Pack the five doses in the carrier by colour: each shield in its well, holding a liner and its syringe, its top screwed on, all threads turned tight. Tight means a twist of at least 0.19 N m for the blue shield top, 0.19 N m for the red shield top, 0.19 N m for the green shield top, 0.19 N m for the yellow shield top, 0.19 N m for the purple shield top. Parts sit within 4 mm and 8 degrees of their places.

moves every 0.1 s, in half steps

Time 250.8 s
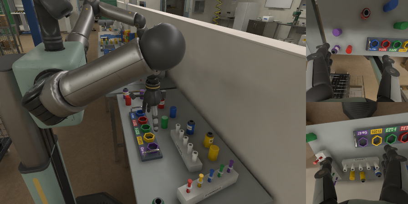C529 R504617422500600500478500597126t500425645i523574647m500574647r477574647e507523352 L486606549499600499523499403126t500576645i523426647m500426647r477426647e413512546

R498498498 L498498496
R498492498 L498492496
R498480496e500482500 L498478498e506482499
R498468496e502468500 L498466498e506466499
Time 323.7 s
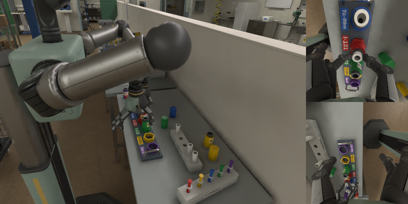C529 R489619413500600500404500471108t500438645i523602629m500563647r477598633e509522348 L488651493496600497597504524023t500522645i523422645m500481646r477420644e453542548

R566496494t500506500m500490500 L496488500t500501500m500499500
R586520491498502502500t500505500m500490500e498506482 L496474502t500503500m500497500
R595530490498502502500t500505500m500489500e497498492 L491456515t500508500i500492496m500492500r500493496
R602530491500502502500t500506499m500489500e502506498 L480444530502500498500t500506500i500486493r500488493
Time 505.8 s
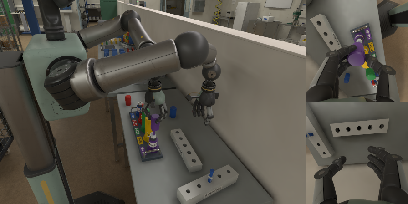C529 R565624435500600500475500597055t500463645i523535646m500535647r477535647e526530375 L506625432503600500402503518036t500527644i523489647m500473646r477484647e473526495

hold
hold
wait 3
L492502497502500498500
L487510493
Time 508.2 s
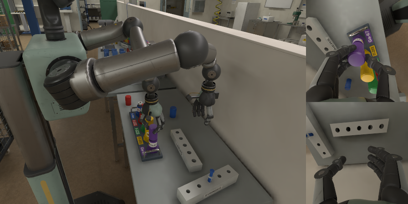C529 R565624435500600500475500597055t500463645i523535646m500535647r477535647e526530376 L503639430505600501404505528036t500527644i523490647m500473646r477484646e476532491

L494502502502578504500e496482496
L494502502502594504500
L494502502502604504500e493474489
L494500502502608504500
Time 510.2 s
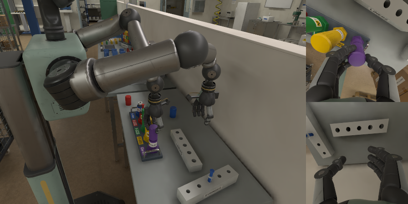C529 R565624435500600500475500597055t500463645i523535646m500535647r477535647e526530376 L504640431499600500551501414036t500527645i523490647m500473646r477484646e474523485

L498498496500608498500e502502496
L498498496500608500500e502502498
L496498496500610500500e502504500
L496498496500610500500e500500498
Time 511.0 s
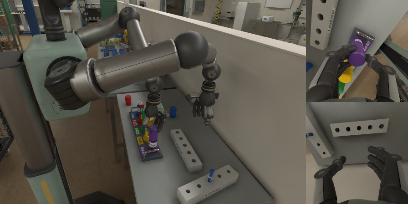C529 R565624435500600500475500597055t500463645i523535646m500535647r477535647e526530376 L504640430500600501415501447036t500527645i523490647m500473646r477484646e473521482

L494500499498542502500t500477492i500511495m500513496r500513495
L494500502498522502500t500492498i500504499m500505499r500504499
L496498504t500501500i500499500m500500501r500499500
Lm500499500
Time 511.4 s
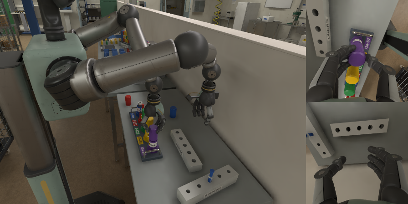C529 R565624435500600500475500597055t500463645i523535646m500535647r477535647e526530376 L504640430500600500406500465039t500529645i523488648m500472646r477483646e472519482

L496498502500498500500
L496498502500486500500t500501500i500499500m500499500r500499500
L496498502500470500500t500503500i500497500m500498500r500497500
L496500502500446500500t500507500i500491499m500493500r500491500
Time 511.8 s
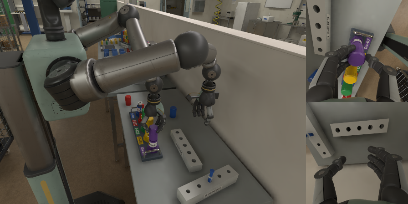C529 R565624435500600500475500597055t500463645i523535646m500535647r477535647e526530375 L504640430500600500410500455043t500530645i523487648m500470646r477480647e472520483

L496500502500424498500t500510500i500484498m500488500r500483499
L496500504500408498500i500481498r500483499
L496498500498400498500t500505500i500482499m500495500r500491500
L498498500498394500500t500501500i500490500m500500501r500498500
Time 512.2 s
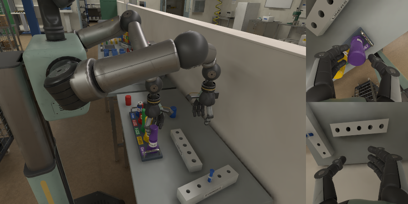C529 R565624435500600500475500597055t500463645i523535646m500535647r477535647e526530376 L504640431500600500456500410062t500539645i523469646m500459646r477464646e474526487

L496498500500394500500t500499500i500496501m500502501
L496500500500394498500t500498500m500503500
L496500500500392498500m500503500
L498498502498394500500m500503500
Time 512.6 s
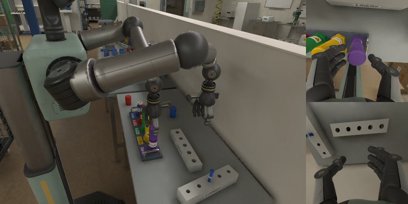C529 R565624435500600500475500597055t500463645i523535646m500535647r477535647e526530376 L504640431500600500533500406058t500538645i523464647m500462647r477464646e476533491

L498498502498394500500m500503500
L496500502500394498500
L496500500500394498500e504516500
L496498498500394500500e502502496
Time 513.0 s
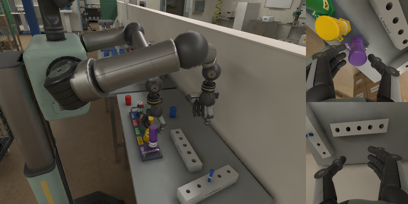C529 R565624435500600500475500597055t500463645i523535646m500535647r477535647e526530376 L504640431500600500591500458055t500537645i523465647m500464647r477464646e477539494

L496498500500394500500e502506498
L496498500500394498500e500502500
L498498502498392498500e500502500
L498498502498394498500e500498498
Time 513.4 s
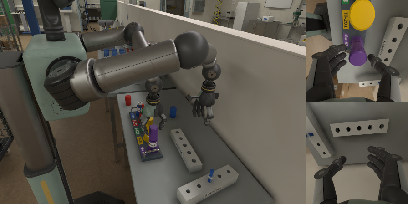C529 R565624435500600500475500597055t500463645i523535646m500535647r477535647e526530376 L504640431500600500594500535055t500537645i523465647m500464647r477464646e477539494

L498498500498394500500e500500500
L496498500498394500500e500498498
L496498500500394498500t500498500i500502500m500502500r500501500
L496498502500394498500t500495500i500505500m500505500r500505500e500500500
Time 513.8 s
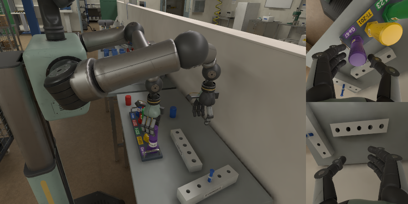C529 R565624435500600500475500597055t500463645i523535646m500535647r477535647e526530376 L504640431500600500541500591055t500537645i523465647m500465647r477464646e477539494

L496500502498394500500m500505500e500502500
L498498502498392500500t500495500i500505500m500505500r500505500e500496498
L498498500498394498500t500495500i500505500m500505500r500504500e502506498
L496498500500394498500t500495500i500505500m500505500r500504500e500498498
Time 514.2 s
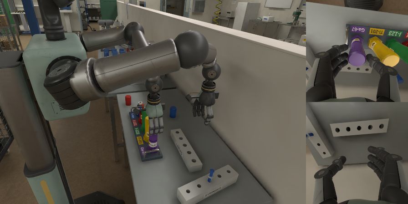C529 R565624435500600500475500597055t500463645i523535646m500535647r477535647e526530376 L504640431500600500463500593044t500532645i523471647m500471647r477470646e477539494

L496500500498396500500t500495500i500505500m500505500r500504500e500504500
L498498500498402500500t500500499i500505500m500501500r500504500
L496498502500414500500t500501500i500505500r500504501e500500502
L496498502500436498500i500505500r500504501
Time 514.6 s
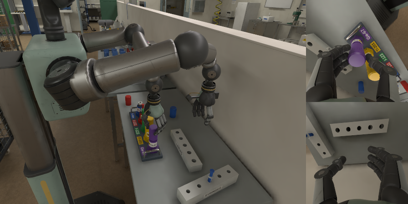C529 R565624435500600500475500597055t500463645i523535646m500535647r477535647e526530376 L504640431500600500411500546042t500530645i523477647m500471647r477474647e477539494

L496498502500458498500i500505500r500505500
L496500500500478500500i500505500r500506500e500502502
Li500505500r500506500
Li500505500r500506500
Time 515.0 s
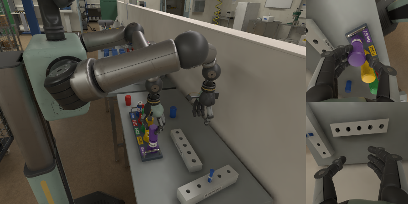C529 R565624435500600500475500597055t500463645i523535646m500535647r477535647e526530376 L504640431500600500404500527042t500531645i523482647m500471647r477480647e477539494

L496500500i500505500r500501500
Li500505500r500500499
Lt500494499i500503499m500504499r500505498
Lt500481494i500508496m500510497r500512496
Lt500471489i500514494m500516496r500517494
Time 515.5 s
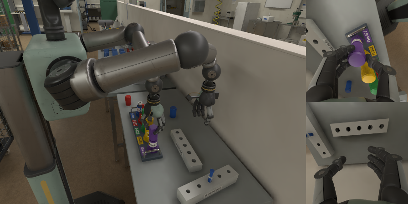C529 R565624435500600500475500597055t500463645i523535646m500535647r477535647e526530376 L504640431500600500404500527037t500527644i523487646m500472646r477483646e477539493

Lt500470487i500515493m500518495r500517493
Li500516494m500519495r500518494
hold
Lt500471488
L496498500500504500500
L496498502500514500500
L496498502500530500500
